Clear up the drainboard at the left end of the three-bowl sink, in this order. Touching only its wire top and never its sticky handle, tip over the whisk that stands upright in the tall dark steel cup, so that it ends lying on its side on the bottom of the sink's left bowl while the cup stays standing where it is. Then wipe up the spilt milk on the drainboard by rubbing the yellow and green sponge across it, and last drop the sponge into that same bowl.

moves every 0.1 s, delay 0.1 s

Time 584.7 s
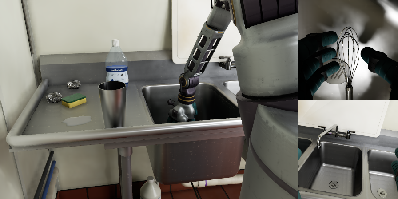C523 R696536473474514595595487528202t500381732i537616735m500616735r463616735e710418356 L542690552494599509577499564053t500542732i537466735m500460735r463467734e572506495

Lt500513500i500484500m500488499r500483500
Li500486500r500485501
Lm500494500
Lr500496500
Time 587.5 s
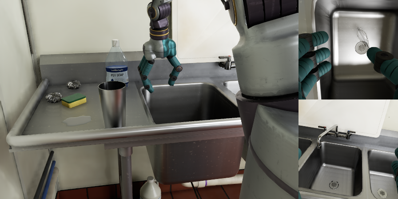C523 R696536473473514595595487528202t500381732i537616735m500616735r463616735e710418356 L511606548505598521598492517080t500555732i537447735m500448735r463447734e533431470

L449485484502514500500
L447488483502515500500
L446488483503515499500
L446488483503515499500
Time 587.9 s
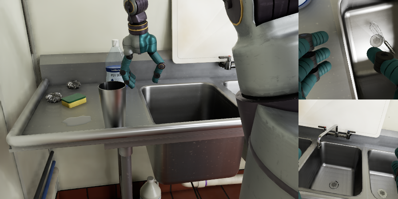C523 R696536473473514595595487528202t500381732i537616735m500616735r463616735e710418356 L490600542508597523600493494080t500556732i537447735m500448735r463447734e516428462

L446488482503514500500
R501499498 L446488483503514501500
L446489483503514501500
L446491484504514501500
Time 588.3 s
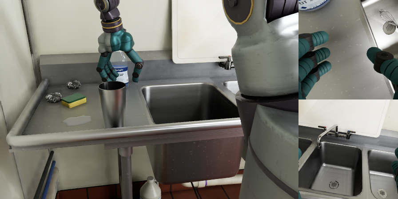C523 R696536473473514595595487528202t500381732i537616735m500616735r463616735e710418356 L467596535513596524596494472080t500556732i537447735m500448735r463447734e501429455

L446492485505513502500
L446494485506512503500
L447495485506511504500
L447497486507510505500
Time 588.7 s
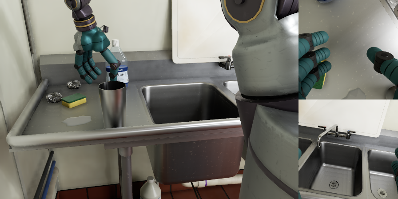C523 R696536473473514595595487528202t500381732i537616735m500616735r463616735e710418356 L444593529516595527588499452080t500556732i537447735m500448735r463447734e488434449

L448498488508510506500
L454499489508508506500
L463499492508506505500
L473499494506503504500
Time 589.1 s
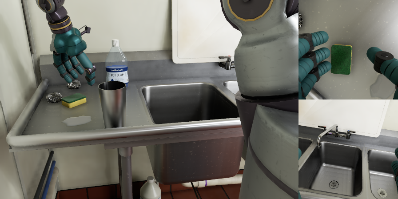C523 R696536473473514595595487528202t500381732i537616735m500616735r463616735e710418356 L422593525515593533578510439080t500556732i537447735m500448735r463447734e477440444

L483499496504501503500
L493499498503500503500
hold
hold
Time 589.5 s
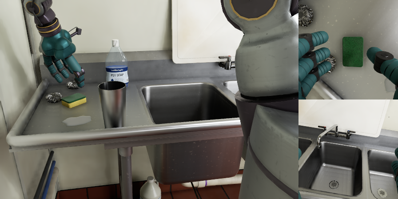C523 R696536473474514595595487528202t500381732i537616735m500616735r463616735e710418356 L414593524512591539575517436080t500556732i537447735m500448735r463447734e473442440

hold
hold
L500499499
L500500499
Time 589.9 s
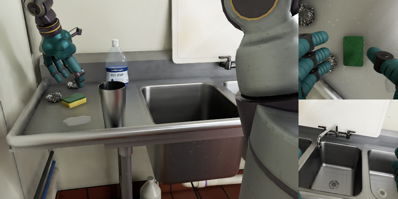C523 R696537473474514595595487528202t500381732i537616735m500616735r463616735e710418356 L414593523511591539575518437080t500556732i537447735m500448735r463447734e473441440

L501503498
L502509498500500499500
L503519499
L502527499
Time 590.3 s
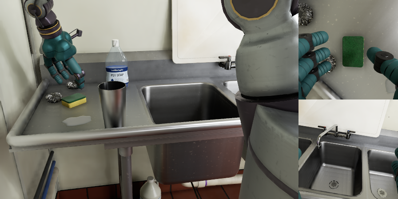C523 R696536473474514595595487528202t500381732i537616735m500616735r463616735e710418356 L414596523512591539575517437080t500556732i537447735m500448735r463447734e472443440

L502530499500500500500
L502528499
L502523499
L501517498
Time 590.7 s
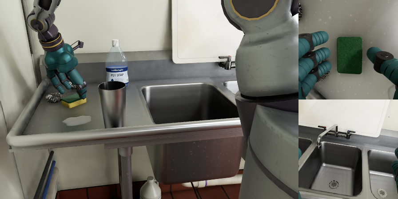C523 R696536473474514595595487528202t500381732i537616735m500616735r463616735e710418356 L415608524513591538575516436080t500556732i537447735m500448735r463447734e468451443

L500510497
L499504498
hold
L501499499
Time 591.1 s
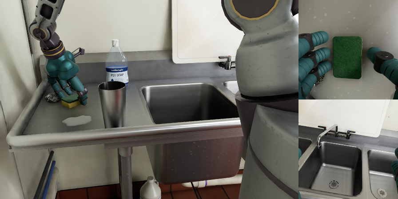C523 R696536473474514595595487528202t500381732i537616735m500616735r463616735e710418356 L415614524513591539575517436080t500556732i537447735m500448735r463447734e467455444

hold
hold
Lt500496500i500504500m500504500r500504500
L499497498501500501500t500490500i500510500m500510500r500509500
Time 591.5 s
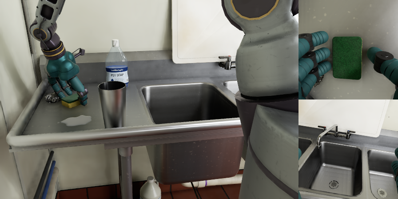C523 R696536473474514595595487528202t500381732i537616735m500616735r463616735e710418356 L415615524512591539575517436080t500556732i537447735m500448735r463447734e467455444

Lt500488500i500512500m500512500r500512500
Lt500487500i500512500m500512500r500512500
Lt500487500i500512500m500512500r500512500
Lt500498500i500501500m500501500r500501500
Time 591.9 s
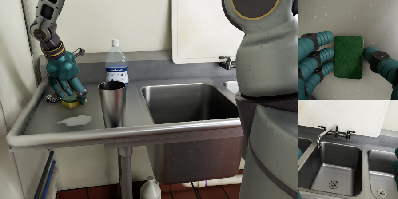C523 R696536473474514595595487528202t500381732i537616735m500616735r463616735e710418356 L415614524511591539575518437059t500545732i537459735m500458735r463458735e466454443

Lt500493498i500503499m500504499r500504499
Lt500488496i500505498m500507498r500507498
Lt500484496i500508498m500510498r500510498
hold
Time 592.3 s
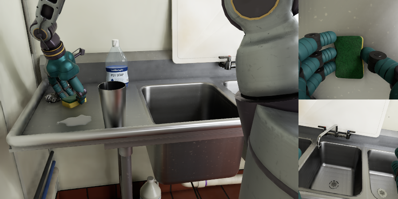C523 R696537473474514595595487528202t500381732i537616735m500616735r463616735e710418356 L415614524511591539575518436048t500539732i537465734m500463735r463462734e466454443

L500495499
L500490498t500491498i500503500m500507499r500506499
L501483496i500503500r500506499
L502478494t500492498m500507499r500506499
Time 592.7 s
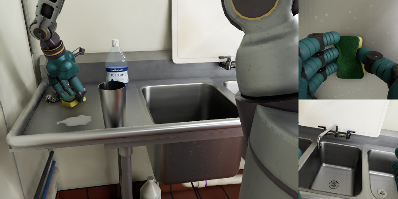C523 R696537473474514595595487528202t500381732i537616735m500616735r463616735e710418356 L415613524511591539575518436036t500531730i537471733m500467734r463467734e467453443

L503476491t500492498i500502500r500506499
L503478489t500494498
L502483490t500496499
L502489493t500497500i500499501m500504499r500503500
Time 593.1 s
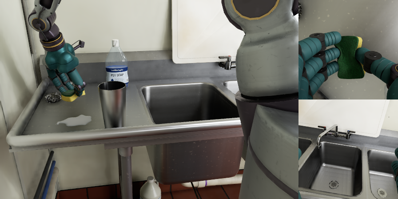C523 R696536473474514595595487528202t500381732i537616735m500616735r463616735e710418356 L416605521511591540575519437032t500529730i537474733m500469734r463469734e469446440

L502494496t500499500m500503499
Lt500499500i500498501m500503500r500502500
Lt500499500
Lt500499500m500502500
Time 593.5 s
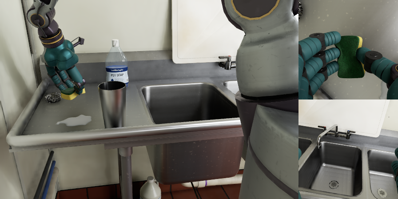C523 R696537473474514595595487528202t500381732i537616735m500616735r463616735e710418356 L416602519511591539575518437035t500532731i537473734m500469734r463468735e470443439

Lr500502500
L500498498t500498499
L501499494t500498499
L503500489i500499500
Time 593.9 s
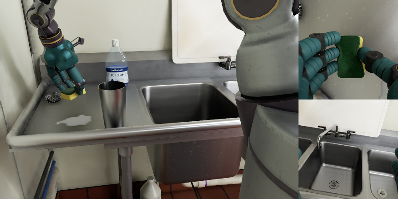C523 R696536473474514595595487528202t500381732i537616735m500616735r463616735e710418356 L416602519512591539575518436038t500534732i537472734m500468735r463467735e470443439

L506501479500501500500
L509503470500502499500
L510506464500503499500
L510511464t500496499
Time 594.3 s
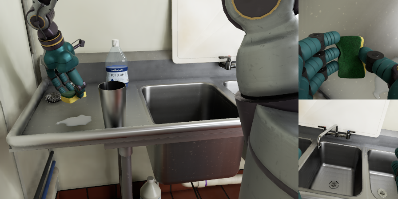C523 R696537473474514595595487528202t500381732i537616735m500616735r463616735e710418356 L419603511512591539574518435039t500536732i537471734m500468735r463467735e470441435

L509515471499502499500
L506518478499502499500
L504518485
L503517486
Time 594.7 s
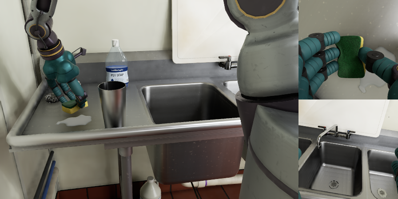C523 R696536472474514595595487528202t500381732i537616735m500616735r463616735e710418356 L422610499513591539572518433039t500536732i537471734m500468735r463467735e467441431

L502510481
L502503474
L503500468t500495499r500504499
L504500467m500504499
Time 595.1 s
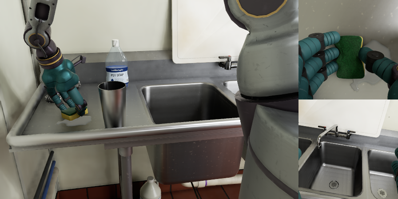C523 R696536473474514595595487528202t500381732i537616735m500616735r463616735e710418356 L423615492514591538572517433040t500536732i537471734m500467735r463467735e464442428

L504500468
L504500469
L506499472499501499500
L510499477499504499500
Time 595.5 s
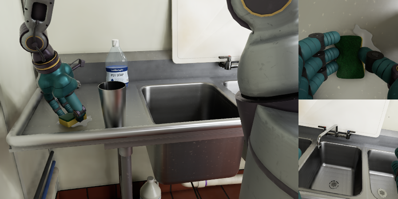C523 R696536473474514595595487528202t500381732i537616735m500616735r463616735e710418356 L425615480513591539572518433039t500535732i537471734m500467735r463467735e463439421

L519500487499509499500t500496499
L525500497499514499500
L526500508499515499500t500497499
L523500516499514498500m500503499r500503499
